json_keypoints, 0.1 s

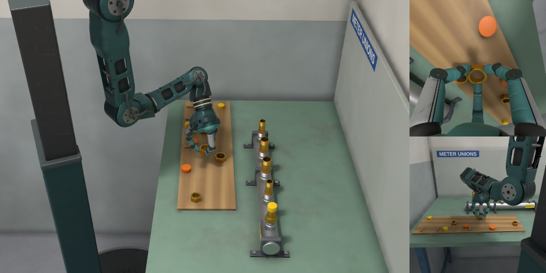R 345 5 879, 0 0 -100, -7 100 0, 30, tips 0 -23 152, 19 11 152, -22 13 152. Base. Camera -158 -1288 1960, 29 75 -60, 93 -36 0
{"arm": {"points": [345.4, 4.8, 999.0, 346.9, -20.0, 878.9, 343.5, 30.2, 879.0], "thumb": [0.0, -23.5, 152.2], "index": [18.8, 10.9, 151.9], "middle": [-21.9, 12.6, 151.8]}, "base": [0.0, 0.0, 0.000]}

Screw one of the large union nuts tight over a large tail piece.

{"arm": {"points": [370.0, -15.4, 1026.0, 373.8, -32.4, 906.0, 365.7, 2.0, 906.1], "thumb": [0.0, 2.2, 138.3], "index": [-12.1, -6.8, 130.1], "middle": [9.0, -5.0, 132.0]}, "base": [0.2, 0.0, 0.000]}
